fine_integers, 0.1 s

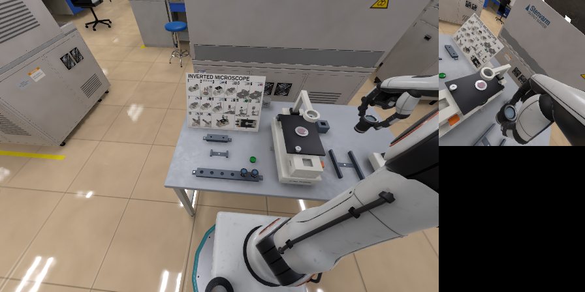R 482 -345 1032, 1 -3 -100, 93 36 0, 29, tips 21 32 176, 22 100 178, 9 64 89, -14 60 80, -31 59 72. Base. Camera 14 161 1435, 59 5 -80, 9 -100 0
48245,-34465,103194,17716,25706,-278,2884,2135,3211,17625,2187,10044,17772,889,6405,8870,-1411,6043,7988,-3114,5941,7189,0,0,0

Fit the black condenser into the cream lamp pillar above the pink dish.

50442,-28592,105666,14737,27634,-32,1363,2265,5433,17139,2410,7953,17291,891,6344,8901,-1419,6001,8015,-3058,5942,7173,-6,0,0
